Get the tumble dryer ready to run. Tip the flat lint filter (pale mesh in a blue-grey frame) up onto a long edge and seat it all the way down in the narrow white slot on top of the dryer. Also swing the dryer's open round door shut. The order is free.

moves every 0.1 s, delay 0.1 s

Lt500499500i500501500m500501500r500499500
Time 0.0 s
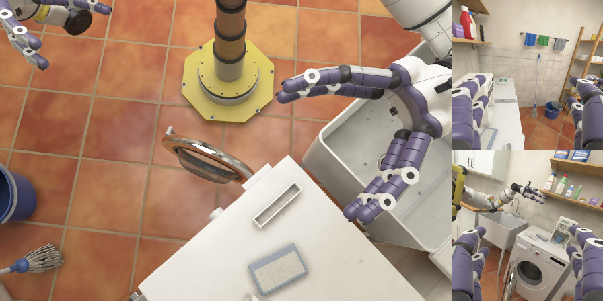C576 R410665368589507455460468414202t529383735i529616735m471616735r471384735e351766452 L543630284412507453452490587202t529617735i529383734m471383734r471617734e679712373

L500503499501499500500t500488500i500512500m500512500r500488500
L499508496502497499500t500493503i500511504m500511504r500489504
L498516492504493497500t500497500i500503500m500503500r500497500
L496525488506489496500t500500499i500502499m500502499r500498499
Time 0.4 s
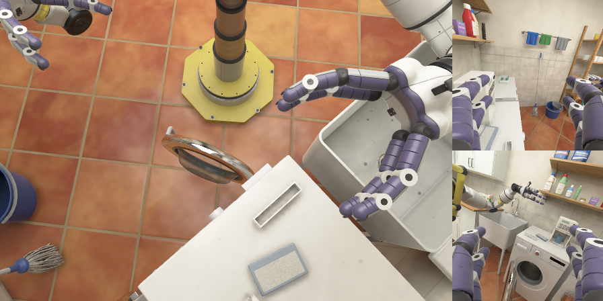C576 R410665368589507455460468414202t529383735i529616735m471616735r471384735e351766452 L543635281416511447446488583191t529609736i529392736m471392736r471608736e680711373

L495534485508485495500t500500498i500499498m500499498r500501498
L494541480510481493500t500498499i500502499m500502499r500498499
L493544478510479493500t500496501i500505501m500505501r500495501e482499481
L493545478510479493500t500486503i500521504m500521504r500479504e473505476
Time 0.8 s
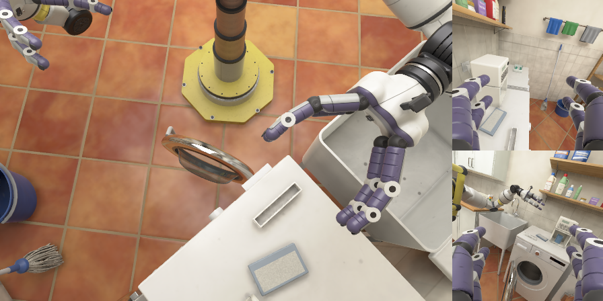C576 R410665368589507455460468414202t529383735i529616735m471616735r471384735e351766452 L541651273432525431427483567186t529607735i529395735m471395735r471605735e678709370

L493545478510479493500t500499500i500500499m500500499r500500499
L492545477509478493500t500495501i500507501m500507501r500493501
L491545477509477493500t500506498i500490497m500490497r500510497
L492544477508477494500
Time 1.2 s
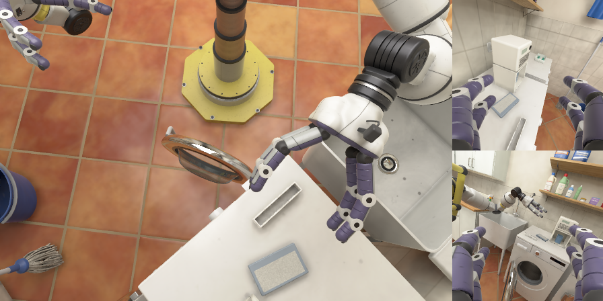C576 R410665368589507456460468414202t529383735i529616735m471616735r471384735e351766452 L539674261461541417408483535177t529603736i529400736m471400736r471600736e663712358

L492545477508477494500
L491546477507477494500
L490545477507477493500e455488471
L490547476506476493500i500499500m500499500r500501500e461471469
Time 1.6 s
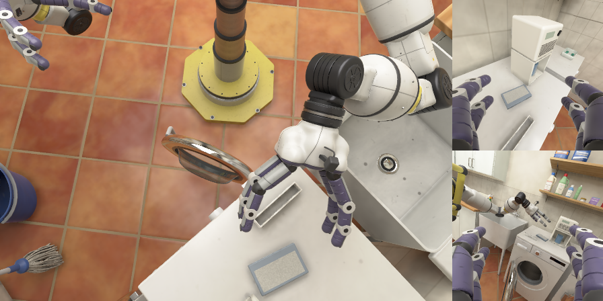C576 R410665368589507456460468414202t529383735i529616735m471616735r471384735e351766452 L538692252488550414401487506184t529605735i529396734m471396734r471604734e644714347

L491545475505476493500e463463470
L491546477505477494500e459464472
L492542478505479495500e460466476
L493537481504482495500e460469480
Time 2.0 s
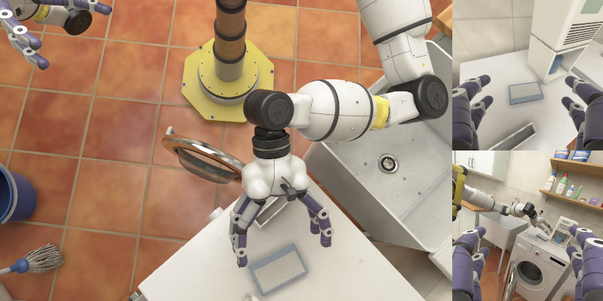C576 R410665368589507456460468414202t529383735i529616735m471616735r471384735e351766452 L536713241525555420406496467185t529605735i529395734m471395734r471605734e627700336

L495527485503486497500e468476486
L497518490503492498500e479486492
L499510495503497500500e490492496
hold
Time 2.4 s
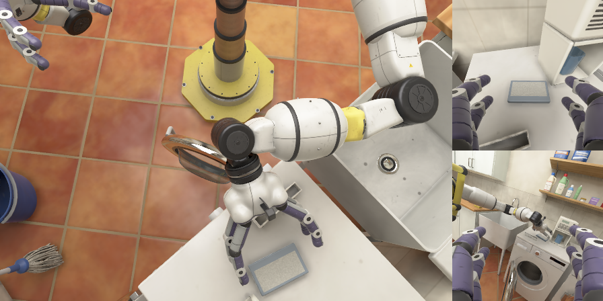C576 R410665368589507455460468414202t529383735i529616735m471616735r471384735e351766452 L535720237537556425410500456185t529605735i529395734m471395734r471605734e616692331

L500500500501501501500
hold
Lt500498500i500502500m500502500r500498500
L501503496t500494500i500506500m500506500r500494500e501495499
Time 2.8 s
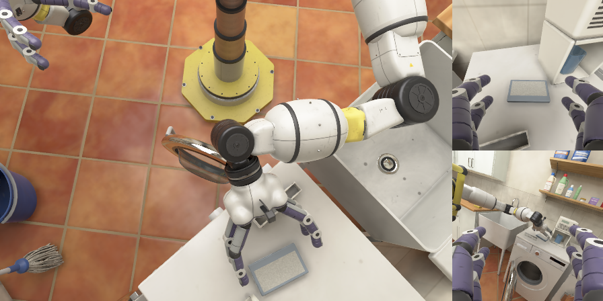C576 R410665368589507455459468414202t529383735i529616735m471616735r471384735e351766453 L535720237536556425410500457182t529604735i529396734m471396734r471604734e617692331

L503505490e503487498
L505510484i500505500m500506500r500495500e504480497
L506514480t500499500i500504500m500504500r500496500e505476497
L505519484t500498500e506479498
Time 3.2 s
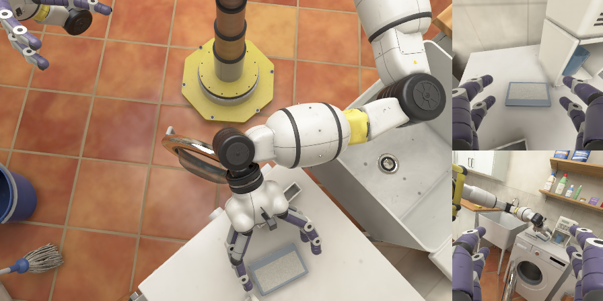C576 R410665368589507455460468414202t529383735i529616735m471616735r471384735e351766452 L537724231537555426410501456171t529599735i529402734m471403734r471597734e618685330

L502522492t500497500e505485499
L500522499t500499501i500504501m500504501r500496501e503488499
L499519500t500496501i500510502m500510502r500490502e502487499
L500513500t500499500i500499500m500499500r500501500e502487499
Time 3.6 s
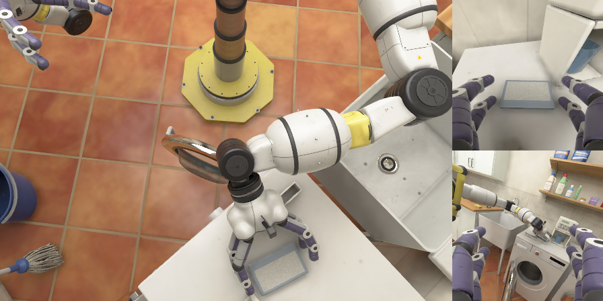C576 R410665368589507455460468414202t529383735i529616735m471616735r471384735e351766452 L538733229537555425410500456163t529596735i529408735m471408735r471592735e618679330

L500508501i500497499m500497499r500503499e501488499
L500506501t500501499i500495499m500494499r500506499e502494500
L500506500m500494499e501498500
Lm500494499r500504499
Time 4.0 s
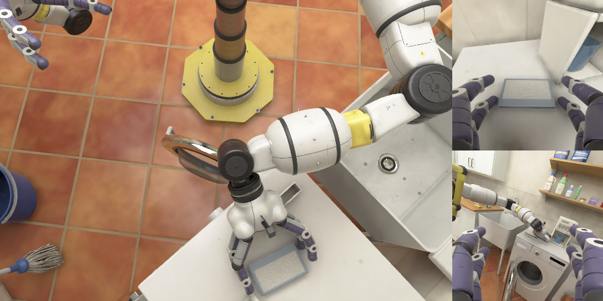C576 R410665369589507455460468414202t529383735i529616735m471616735r471384735e352766453 L538734229536555425410500457165t529596735i529405735m471408735r471594735e618675329

Lm500493499r500505499
Lt500497500i500501500m500497499r500502499
Lt500487500i500512500m500511500r500488500
L500504501e501495500
Lt500491500i500512500m500513501r500486501e501494500
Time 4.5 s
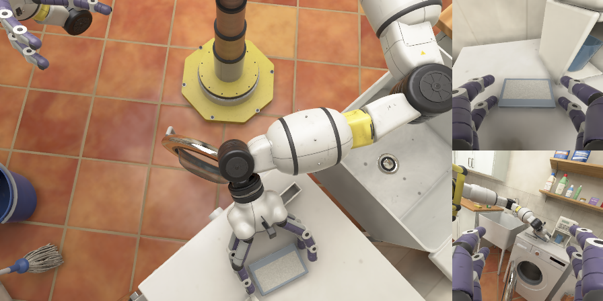C576 R410665368589507455460468414202t529383735i529616735m471616735r471384735e351766452 L538734229536556425410500457150t529587735i529411735m471408734r471592734e618674329

Lt500496500i500505500m500507501r500493501
Lt500497500i500504500m500501500r500499500
Lt500506501i500505501m500507501r500492501
L500504500500500500500t500497501i500518500m500521501r500479501
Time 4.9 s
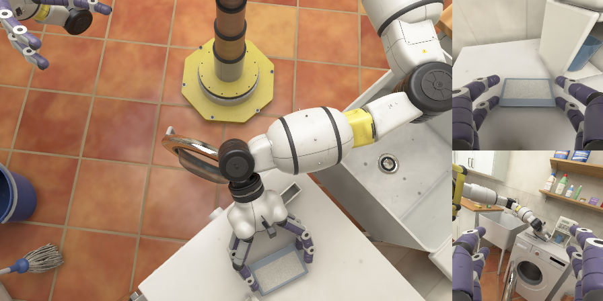C576 R410665368589507455460468414202t529383735i529616735m471616735r471384735e352766453 L538734229536556425410500457136t529581735i529419735m471413734r471586734e618673329

Lt500485501i500531499m500536500r500464500
Lt500478500i500534497m500543498r500457498
L501504500t500489500i500517498m500537499r500464499
L502501502t500512499i500472501m500507500r500495500e502496500
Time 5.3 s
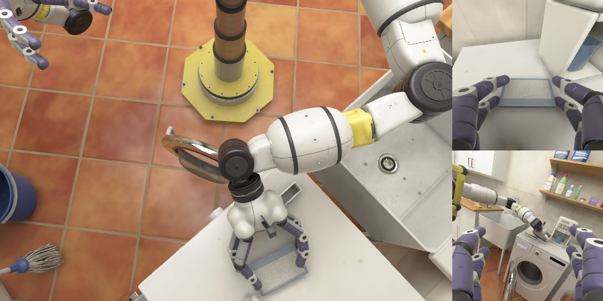C576 R410665368589507455460468414202t529383735i529616735m471616735r471384735e352766453 L538734229536556425410500457084t529564736i529455733m471415734r471584735e618673329

L504496505m500507500e503488500
Re500500501 L506487510501501499500t500511499m500509500r500493500e507477501
Re500499500 L507477514503502497500m500510500r500491500e510474502
L506470516507506492500m500511501r500489501e508474502
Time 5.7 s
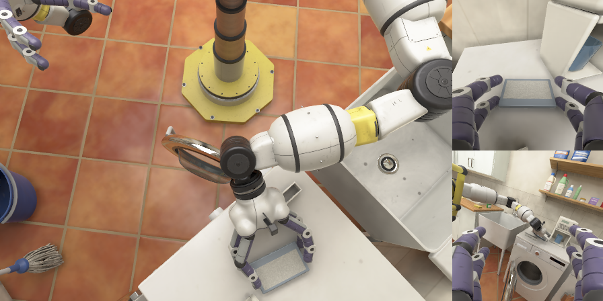C576 R410665368589507455460468414202t529383735i529616735m471616735r471384735e351766453 L540730232536555425409501458132t529580735i529422735m471415734r471586734e622665330

Re500500500 L503467515510509487500m500512501r500488501e505471502
L500465515513512484500m500513501r500487501
L498468515515514481500m500514501r500486501
L497468513515515480500m500515501r500485501
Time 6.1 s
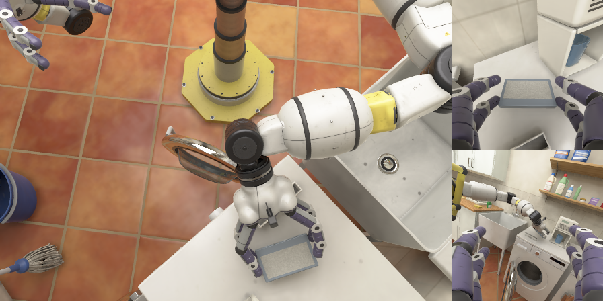C576 R410665368589507455459468414202t529383735i529616735m471616735r471384735e351766453 L540717239535559427406526476133t529580735i529421735m471415734r471586734e624652331

L497472514516516480500r500483501
L497475515516516480500m500516501r500482501
L498478515516516481500m500517501r500481501
L497479515516517481500m500518501r500480501
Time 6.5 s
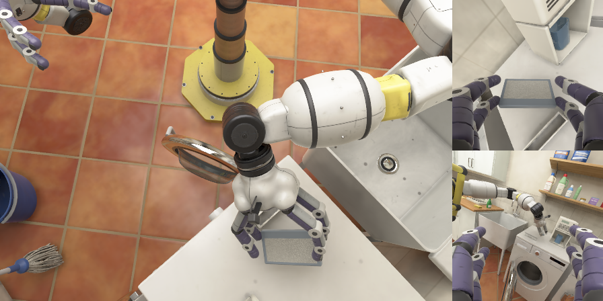C576 R410665368589507455459468414202t529383735i529616735m471616735r471384735e352766453 L540705246536565433419558513133t529580735i529421735m471415734r471585734e623640333

L497482514515517482500m500519501r500479501
L497485514515518482500m500520501r500478500
L497488515516519483500m500521500r500477500
L497490515516518484500m500522500
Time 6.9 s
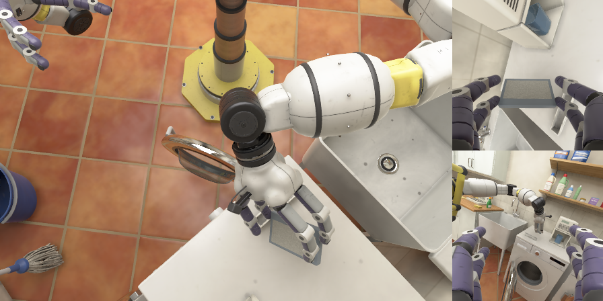C576 R410665368589507455459468414202t529383735i529616735m471616735r471384735e352766453 L539699252536569437442570543133t529580735i529421735m471415734r471585734e622631335

L497493514515518484500m500524500r500476500
L496496514515519483500r500475500
L497498515515520484500m500525500r500474500
L497500515516520485500m500526500r500473500
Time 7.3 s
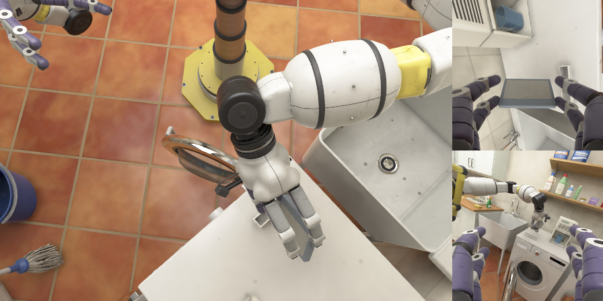C576 R410665368589507455459468414202t529383735i529616735m471616735r471384735e352766453 L537697259536574443483565574133t529580735i529421735m471415734r471585734e621626336

L498503514515519485500m500527500r500472500
L498507513515520486500m500528500r500471500
L498509514515521486500m500529500r500470500
L498510515515521486500m500530500
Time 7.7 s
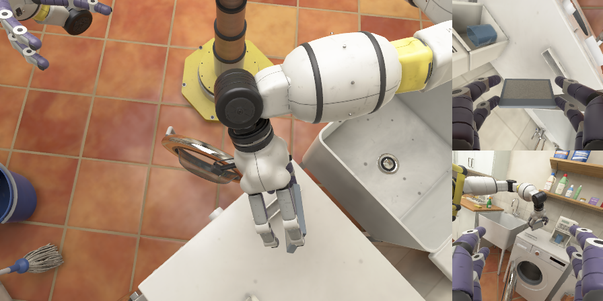C576 R410665368589507455459468414202t529383735i529616735m471616735r471384735e351766453 L537699265536578448517549585133t529580735i529421735m471415734r471585734e620623337

L497513515515521487500m500531500r500469500
L497516514515521487500m500532499r500468499
L498520514515522488500m500533499r500467499
L498521513514521489500m500534499r500466499
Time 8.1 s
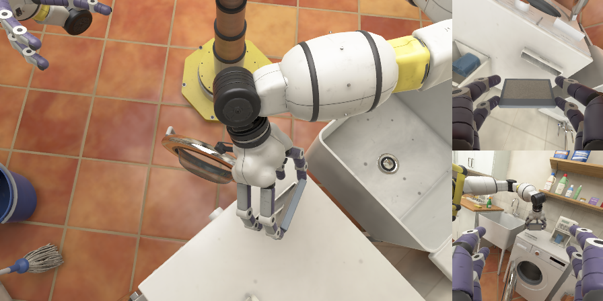C576 R410665368589507455460468414202t529383735i529616735m471616735r471384735e351766453 L536706271536581454553523582133t529580735i529421735m471415734r471585734e619624337

L498521512512518490500m500535499r500465499
L498516509509513493500m500536499r500464499
L499511506506508496500r500463499
L500505503503504498500m500537499
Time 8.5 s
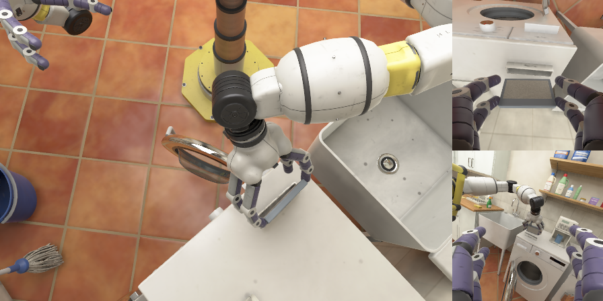C576 R410665368589507455460468414202t529383735i529616735m471616735r471384735e351766453 L535714276536583458574502567133t529580735i529421735m471415734r471584734e619626336

Lm500538499r500461498
Lm500539498
Lm500540498r500460498
Lm500541498r500459498
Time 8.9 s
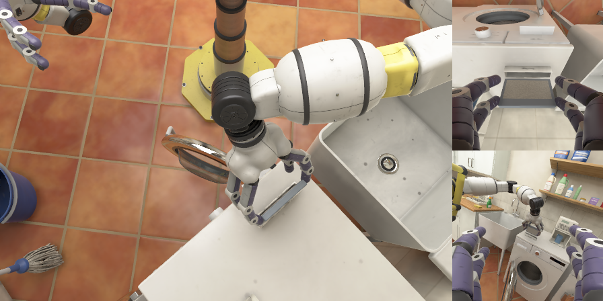C576 R410665368589507455460468414202t529383735i529616735m471616735r471384735e351766453 L535715277536584459575500566133t529580735i529421735m471416734r471584734e618626336

Lm500542498r500458498
L500500500m500543498
L501503499501500501500r500457497
L501508499502500501500m500544497r500456497
L501512499m500545497r500455497
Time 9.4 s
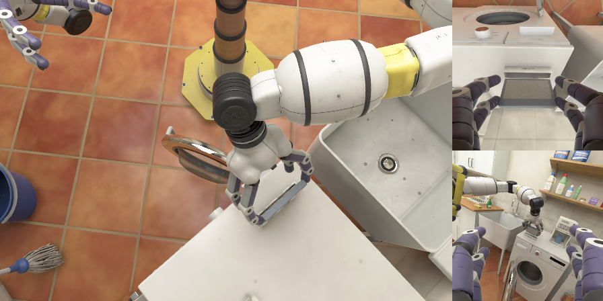C576 R410665368589507455460468414202t529383735i529616735m471616735r471384735e351766453 L535717276535585460575500566133t529580735i529421735m471416734r471584734e619627335

L500514499501500500500m500546497r500454497
L500515499m500547497r500453497
L500517500e499505498
L500516501m500548496r500452496e500504499
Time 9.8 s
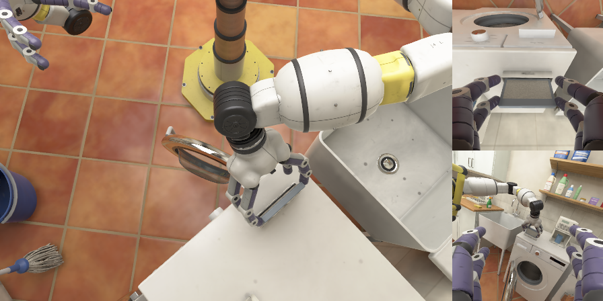C576 R410665368589507455460468414202t529383735i529616735m471616735r471384735e351766453 L535723276535585461575499566133t529580735i529421735m471416734r471584734e619630334

L500513501m500549496r500451496
L500510500500500501500m500550496r500450496
L500507499m500551496
L500504500r500449495
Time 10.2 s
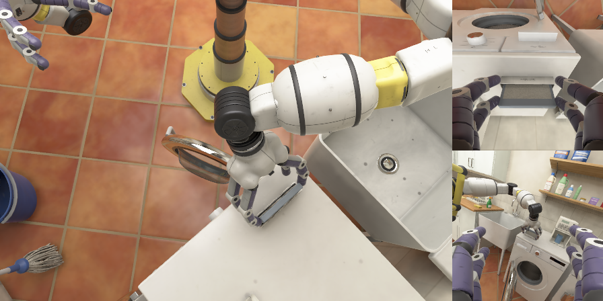C576 R410665368589507455460468414202t529383735i529616735m471616735r471384735e351766452 L535727276535585461575500566133t529580735i529421735m471416734r471584734e618632334

Lm500552495r500448495
Lm500553495r500447495
Lm500554495
Lt500507500i500493500m500548497r500452497
L501502500t500517500i500481500m500536503r500464503
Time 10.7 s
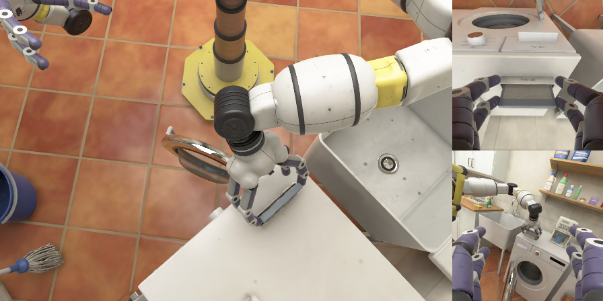C576 R410665368589507455460468414202t529383735i529616735m471616735r471384735e351766452 L535727276535585460575500566134t529580735i529421735m471416734r471584734e618632334

Lt500524500i500475500m500526507r500474507
L500502500m500522507r500479507
Lm500518505r500483505
Lt500502500m500513504r500487504
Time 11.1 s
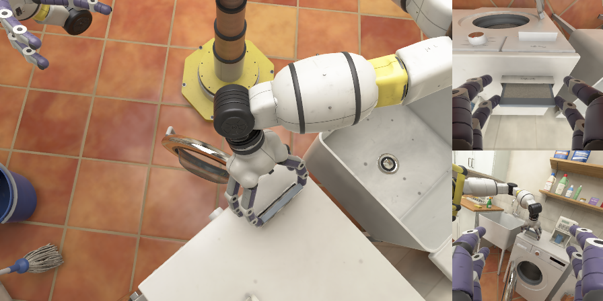C576 R410665369589507455459468414202t529383735i529616735m471616735r471384735e351766453 L535726277535585460575500566185t529605735i529395735m471416740r471586739e618631334

L502506498m500509502r500490503
Lm500505501r500494501
Lm500501500r500498500
L501501500m500497499r500502499
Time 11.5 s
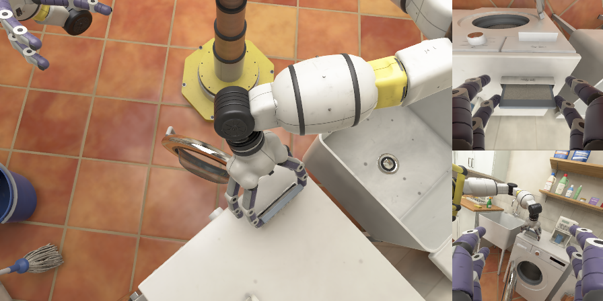C576 R410665368589507455460468414202t529383735i529616735m471616735r471384735e351766452 L535727276535585461575500566186t529606735i529395735m471415741r471586741e618632334

Lm500493498r500506498
Lm500490497r500509497
Lm500486496r500514496
Lm500487496r500513496
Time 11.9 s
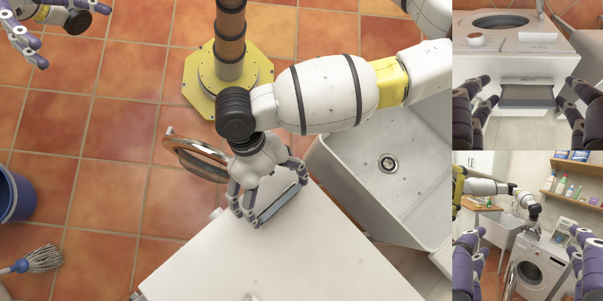C576 R410665368589507455460468414202t529383735i529616735m471616735r471384735e351766452 L535727276535585461575500566186t529606735i529395735m471404738r471596738e619632334

Lm500491497r500510497
hold
Lm500498499
hold
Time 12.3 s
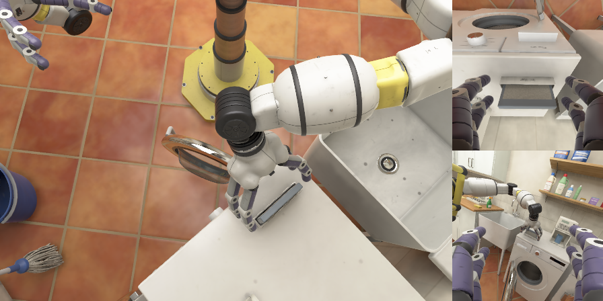C576 R410665368589507455460468414202t529383735i529616735m471616735r471384735e351766452 L535727276535585461575500566186t529606735i529395735m471395735r471605735e619632334

hold
hold
hold
hold
